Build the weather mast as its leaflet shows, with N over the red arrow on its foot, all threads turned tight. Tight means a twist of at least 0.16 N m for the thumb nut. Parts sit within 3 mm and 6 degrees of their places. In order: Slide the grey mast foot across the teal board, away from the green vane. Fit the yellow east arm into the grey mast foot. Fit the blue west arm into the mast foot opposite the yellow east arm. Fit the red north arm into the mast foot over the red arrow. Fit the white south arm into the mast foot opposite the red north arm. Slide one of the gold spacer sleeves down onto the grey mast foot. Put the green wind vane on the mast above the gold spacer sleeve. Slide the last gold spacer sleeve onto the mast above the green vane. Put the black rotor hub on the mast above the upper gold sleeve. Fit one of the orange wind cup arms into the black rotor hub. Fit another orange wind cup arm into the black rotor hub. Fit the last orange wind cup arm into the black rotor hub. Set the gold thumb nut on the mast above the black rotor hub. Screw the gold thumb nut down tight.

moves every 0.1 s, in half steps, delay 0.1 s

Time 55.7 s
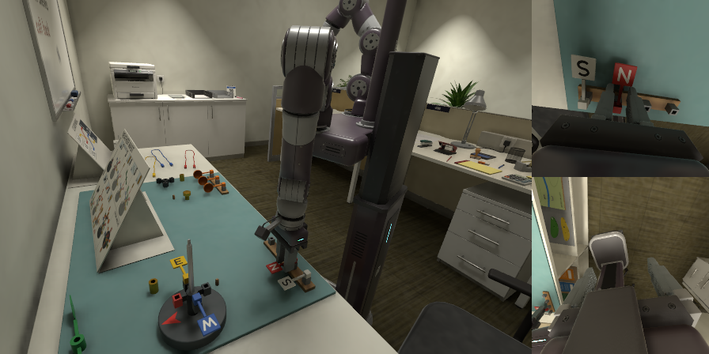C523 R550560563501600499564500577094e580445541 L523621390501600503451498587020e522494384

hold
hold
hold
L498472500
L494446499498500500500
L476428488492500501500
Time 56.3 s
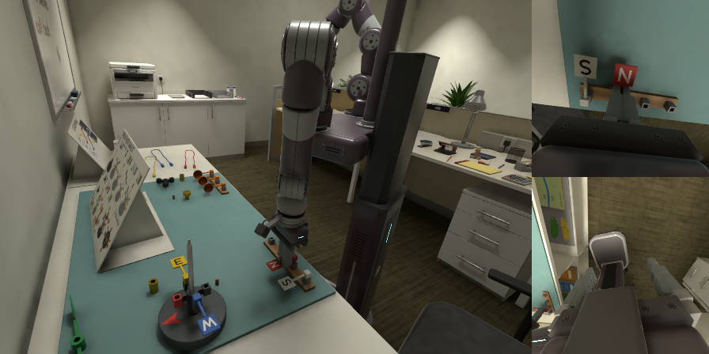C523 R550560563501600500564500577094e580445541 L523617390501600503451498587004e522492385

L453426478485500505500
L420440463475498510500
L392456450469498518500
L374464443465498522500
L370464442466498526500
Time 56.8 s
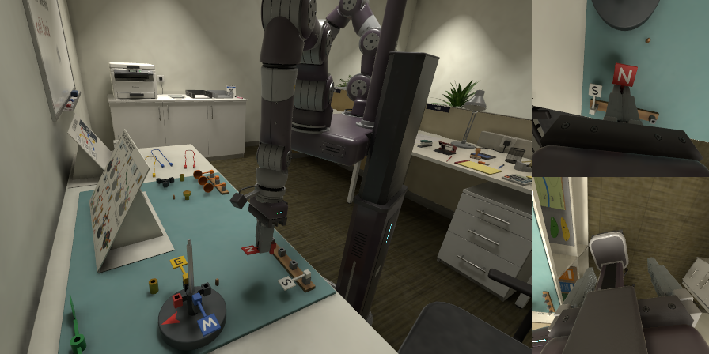C523 R550560563501600500564500577094e580445541 L503602381492598483449511585004e512477395

L369460450472498527500
L372458455482500524500
L383458449503500508500
L394460440525498492500
L402464428535498478500
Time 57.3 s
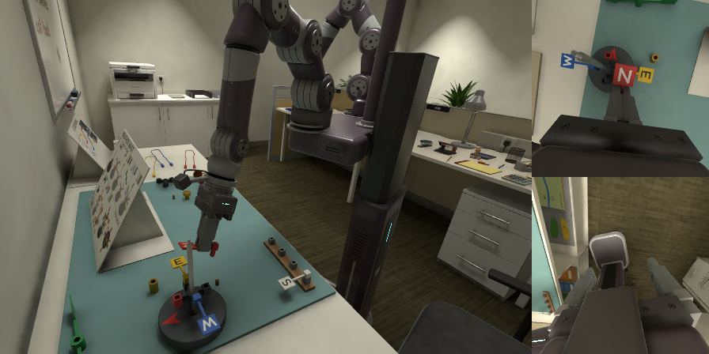C523 R550561563501600499564500577094e580445541 L468591365481595475446511583004e498474403

L412474426538498473500
L433510443532498476500
L455544461522498484500
L478554481511500492500
L495544497
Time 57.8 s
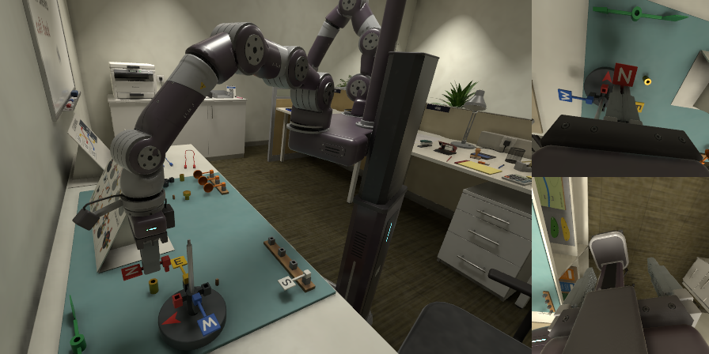C523 R550560563501600499564500577094e580445541 L452594352499600499446500584004e489493396

L503526504
L503510504
hold
hold
hold
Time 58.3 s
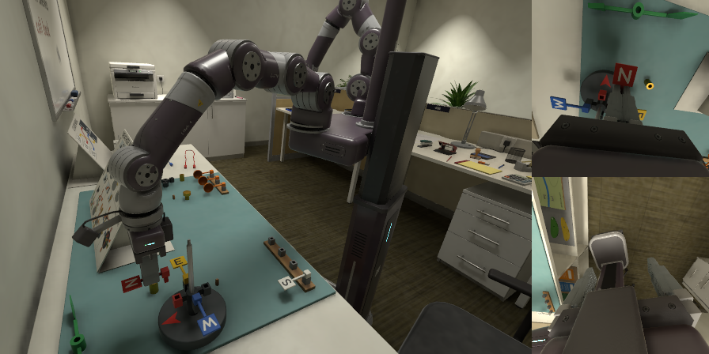C523 R550560563501600499564500577094e580445541 L452599352499600499446500584004e488500395

hold
hold
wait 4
L513500494
L524502486
L529504479
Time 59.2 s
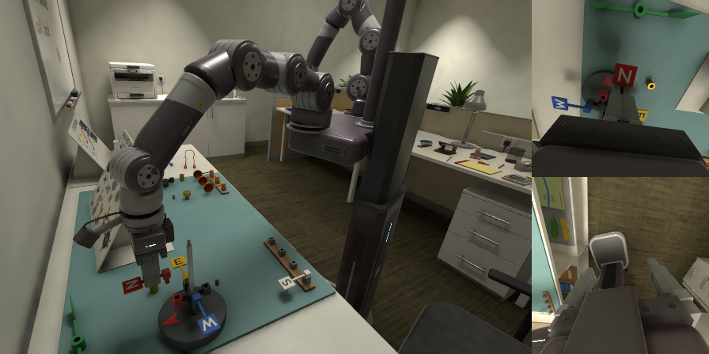C523 R550560563501600499564500577094e580445541 L453600351499600499446500584004e489501394

L527504479500500498500
L522508484
L516510489
L510506496498500500500
L504500499
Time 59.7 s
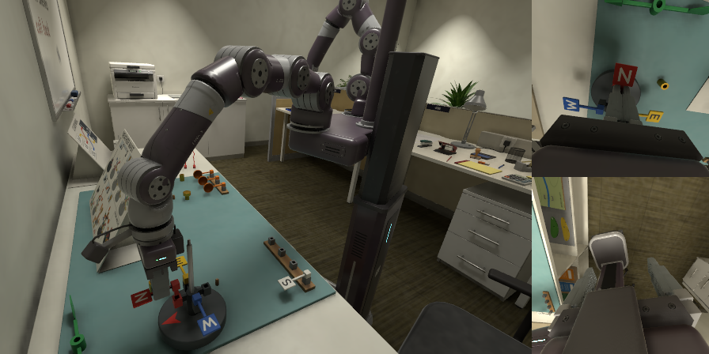C523 R550560563501600499564500577094e580445541 L459602346500600499446501584004e492503391

hold
hold
L502500502
L502504502
L500508502
L500508502
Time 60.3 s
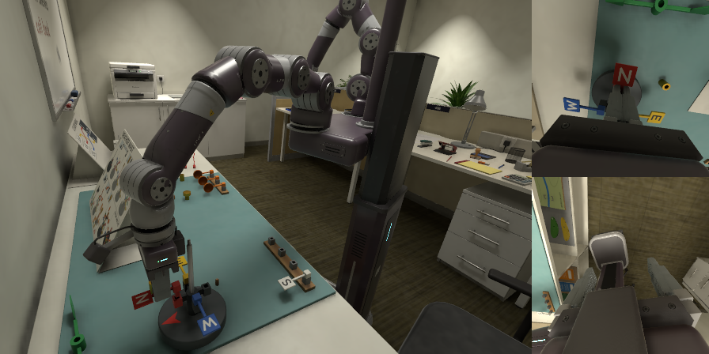C523 R550560563501600499564500577094e580445541 L459603346500600499446501584004e492503391

L500508500
L502508502
L502508502
L502508502
L500508502
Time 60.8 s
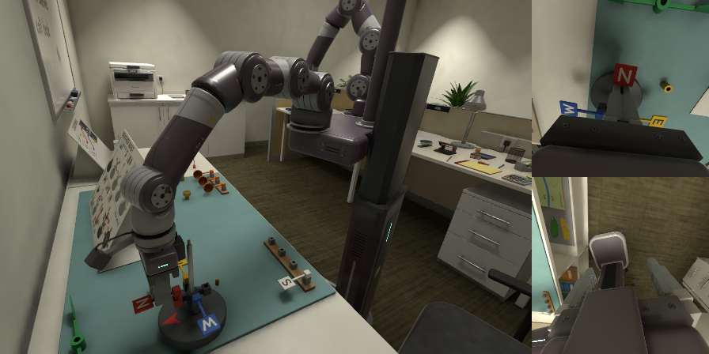C523 R550560563501600499564500577094e580445541 L459606346500600499446501584004e492506391

L500508502
L500506502
hold
hold
hold
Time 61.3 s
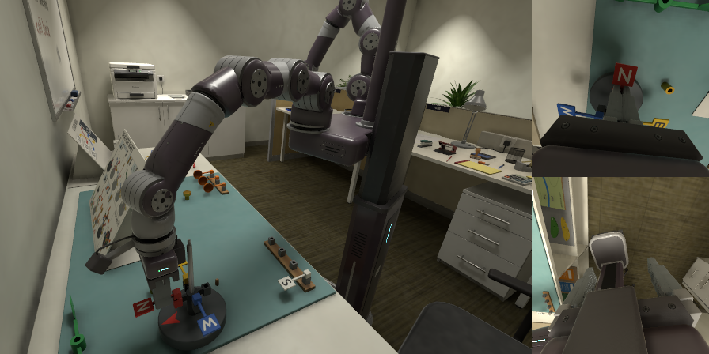C523 R550560563501600499564500577094e580445541 L459607346500600499446501584004e492508391

L500498502
hold
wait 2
L500498502500500500514
hold
hold
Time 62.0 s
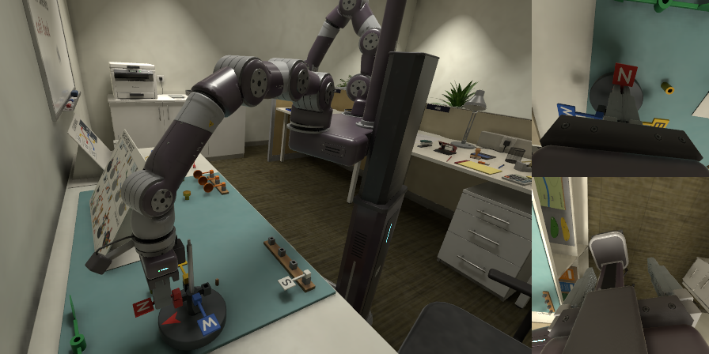C523 R550560563501600499564500577094e580445541 L459607346500600499446501584015e492508391

hold
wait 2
L502474502
L504446499
L513420494496500503500
L528410485493500505503
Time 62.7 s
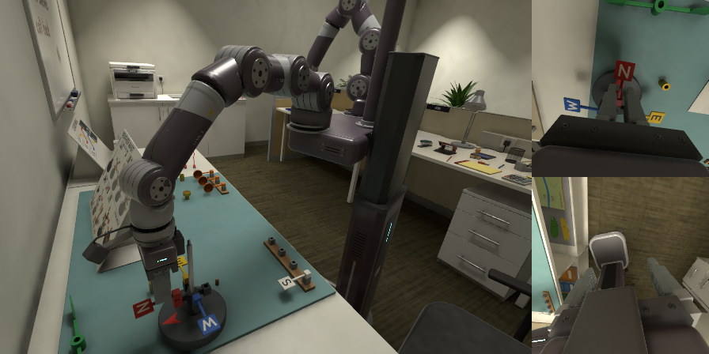C523 R550560563501600500564500577094e580445541 L459600346500600498446501584018e492503391

L555422468484500511500
L581446451474502515503
L599476442466502514500
L610496442463502511503
L616508457467500506500
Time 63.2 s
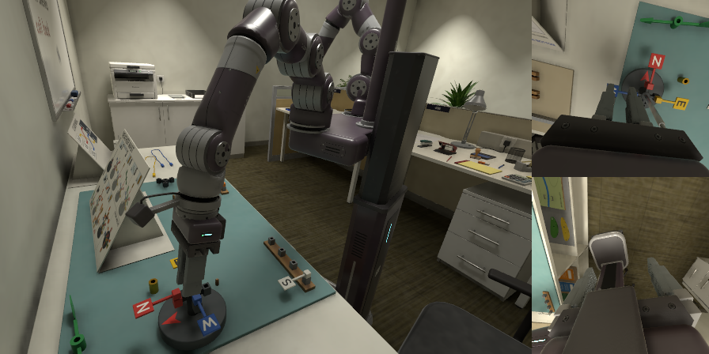C523 R550560563501600499564500577094e580445541 L478587334488597477446513583027e505482392

L622514476470500501503
L623520505479500496500
Re502500500 L619524530488500492503e554490486
L612530557500500490500
L599534578512500488503
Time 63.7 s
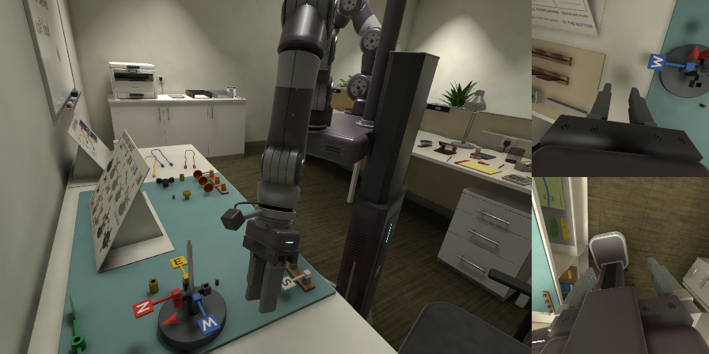C523 R550560563501600499564500577094e581445541 L509591334490591459447530579033e521478389

L579536600524502488500
L561536617533502490500
L547536628541502491500
L537534630543500492504
L528538615537500493500
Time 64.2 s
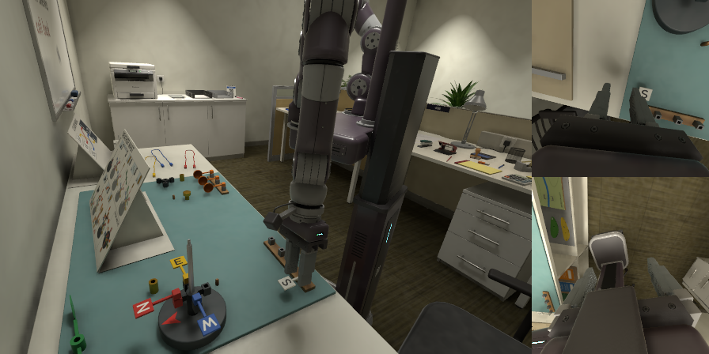C523 R550560563501600500564500577094e580445541 L526601362498599484451513586040e530477388

L522544592532502496500
L512546557520502498500
L504540522508500499500
L501524506
hold
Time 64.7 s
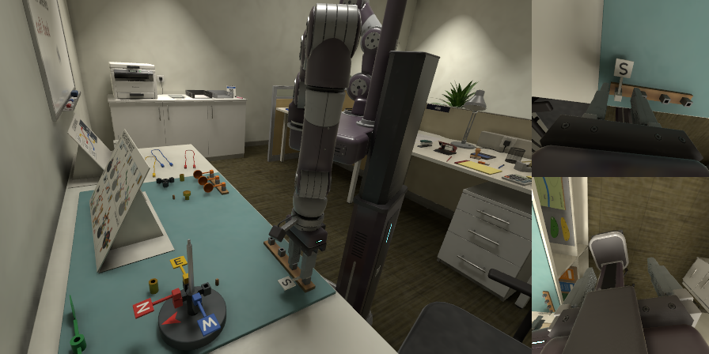C523 R550560563501600499564500577094e580445541 L530612378500600503451498587040e531485385

L498498502
hold
L500498502
hold
hold
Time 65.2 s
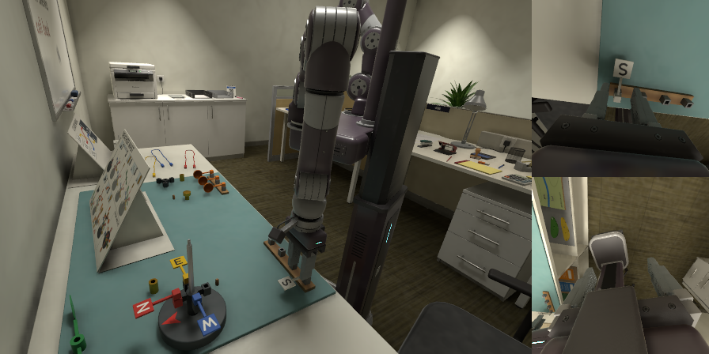C523 R550560563501600499564500577094e580445541 L530613378500600503451498587040e531486384

hold
L500516502500500500494
L500532500500500500485
Re500502500 L500534500e500536500
L500526502e500526502
L500512502e500512500
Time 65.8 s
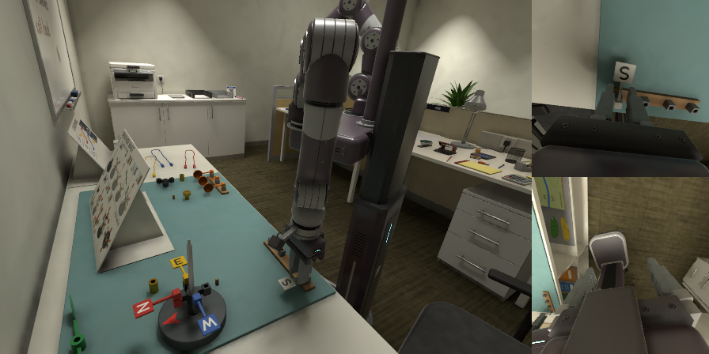C523 R550560563501600500564500577094e580445541 L530618377500600503451498587025e531492383

L500502502e500504500
Le500498500
hold
hold
R500500502 L500498502498500500475
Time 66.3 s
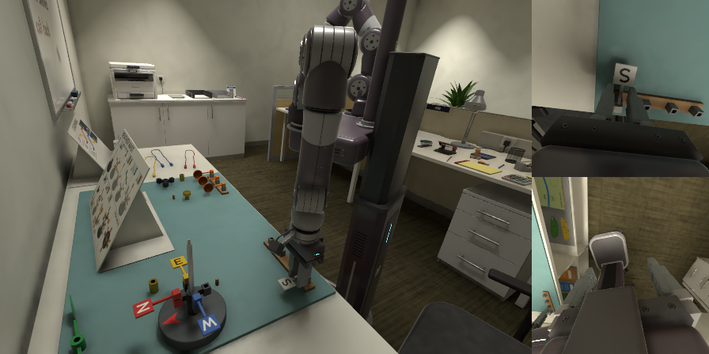C523 R550560563501600500564500577094e581445541 L530620377500600503451498587025e531494383

L500498502
hold
hold
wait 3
L500474502
Re498500500 L498450500500502500500e500456524
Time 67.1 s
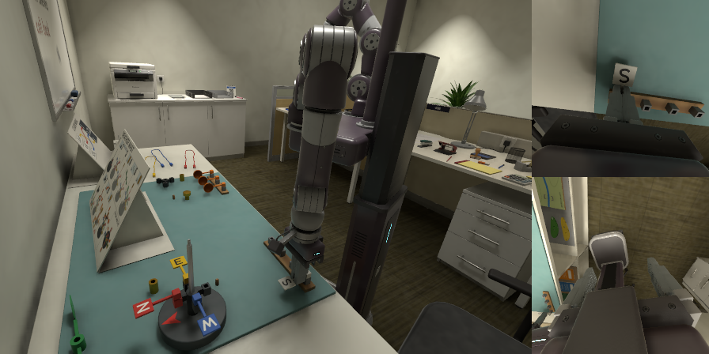C523 R550560563501600500564500577094e581445541 L530620377500600502451498587004e531493383

L491434494498520500500e494440534
L480430489496542501500e488440535
L471442483494566501500
L464458480492586499500
L459468477490596500500
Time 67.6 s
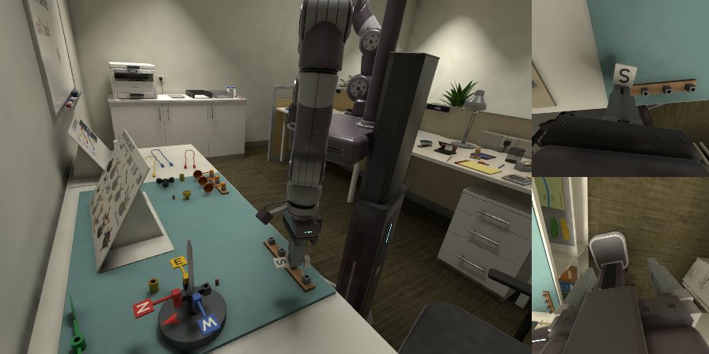C523 R550560563501600500564500577094e581445541 L525604374500600498486502599004e529480391

L455472475490600500500
L455476475491602497500
L455478475491602495500
L455480475493602495500
L455482475493604493500
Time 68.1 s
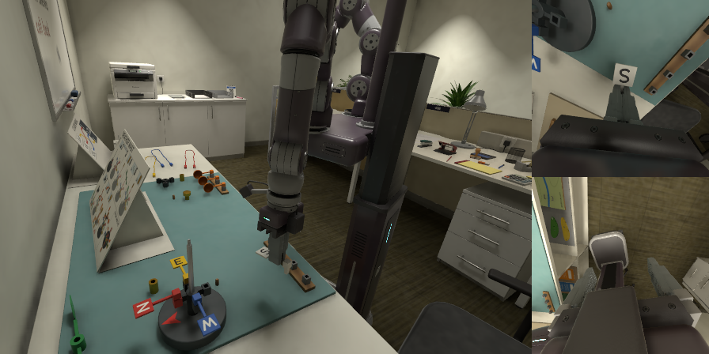C523 R550560563501600500564500577094e581445541 L513597368498599490571509570004e522475394

L455482475495602493500
L455484477496602490500
L455486477498602490500
L455486477502602489500
L455488477506600491500
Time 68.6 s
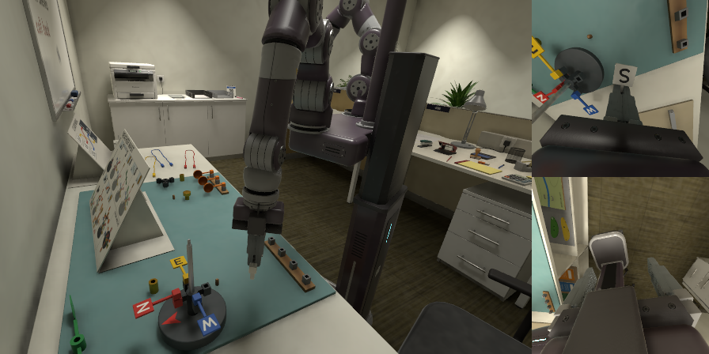C523 R550560563501600499564500577094e581445541 L501594361497599490599502484004e515474395

L456494479508600490500
L460506481511590492500
L467518486511576492500
L483528493506546497500
L493530497502520500500
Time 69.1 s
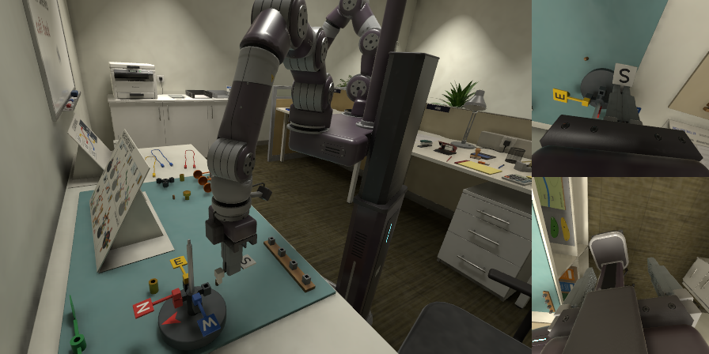C523 R550560563501600499564500577094e581445541 L490595356501600501558500418004e508481392

L500520502
L502508502
hold
L500498502
hold
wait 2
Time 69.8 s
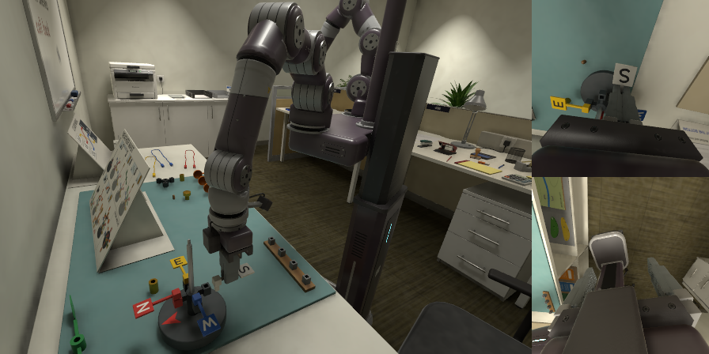C523 R550560563501600499564500577094e581445541 L490599356501600501554500416004e507485391

L492500510
L481504520
L474506525
L476504525
L481508520
L486510515500500502500
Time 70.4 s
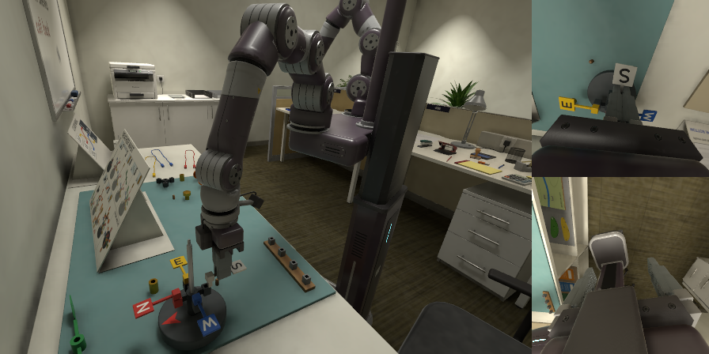C523 R550560563501600499564500577094e581445541 L485601360501600501554500416004e504485393

L494506509
hold
hold
hold
L500502502
L500506502
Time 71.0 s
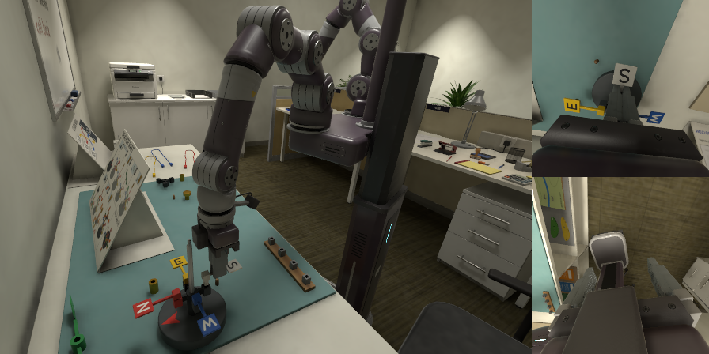C523 R550560563501600499564500577094e581445541 L483602362501600501554500416004e502486393

L500508502
L500508500
L500508502
L500508502
L500508502
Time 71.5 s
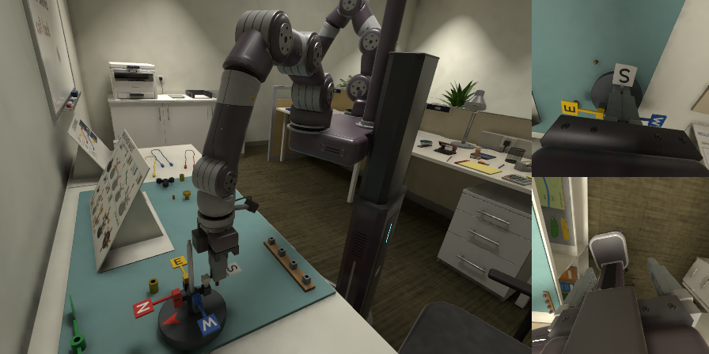C523 R550560563501600499564500577094e581445541 L483605362501600501554500416004e502488393

L500508502
L500508502
L500508502
L500506502
hold
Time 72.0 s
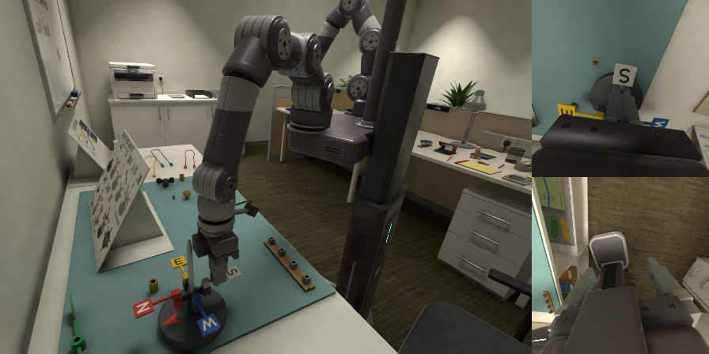C523 R550560563501600499564500577094e581445541 L483607362501600501554500416004e501490392

hold
hold
L500500500
hold
hold
hold
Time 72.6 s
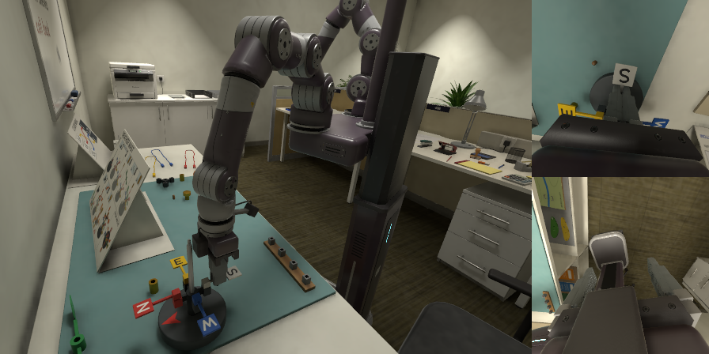C523 R550560563501600499564500577094e581445541 L483607362501600501554500416004e501490392

L500498502
hold
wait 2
L500498502500500500514
hold
hold
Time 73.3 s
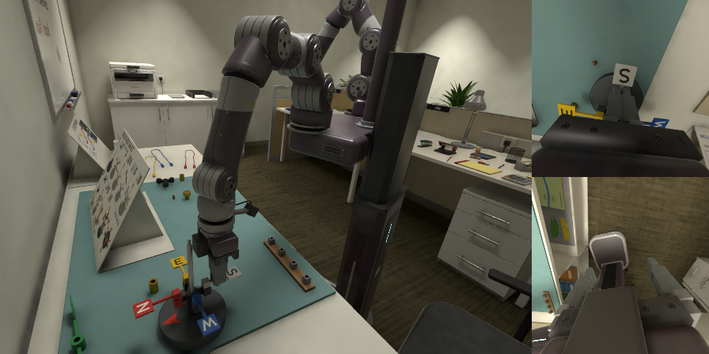C523 R550560563501600499564500577094e581445541 L483607362501600501554500416009e501490392

hold
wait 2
L500474502498502500500
L498450511496506499503
L488450545487526494500
L473464580476548490500
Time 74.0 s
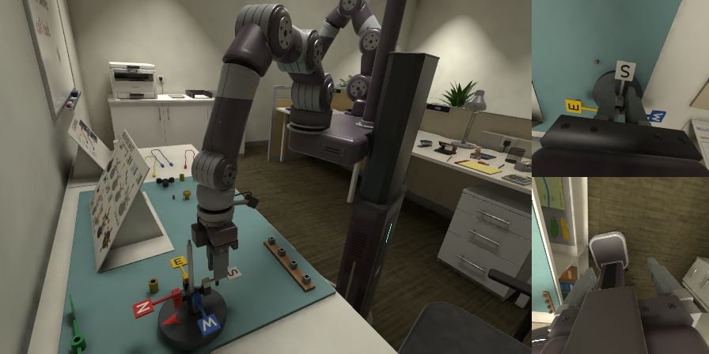C523 R550560563501600500564500577094e581445541 L483601363502600498551498414021e502486394

L461478600469562487500
L456488607467566487503
L455494614467568487500
Re498500500 L456496617469570487500e502520640
Re496500501 L456498619473572486500e506520625
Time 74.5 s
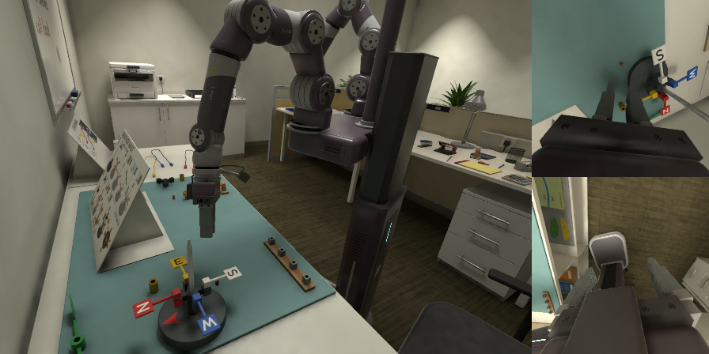C523 R550560563501600500564500577094e581445541 L472597391503595468495468405024e493478421

L456500619478570488503
L452500620482570489500
L452502622486570488500
L453504624491570485500
L453506626493568485504
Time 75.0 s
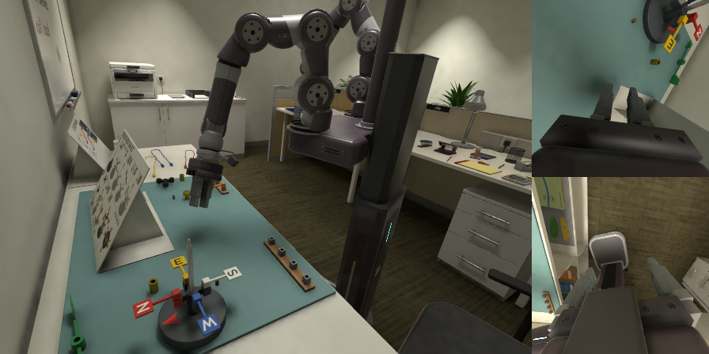C523 R550560563501600500564500577094e580445541 L459596423486587453437456436027e493482450

L452508628495570485500
L454508628497570482500
L453508626495568481500
L451508626493568481504
L451510626491568483500
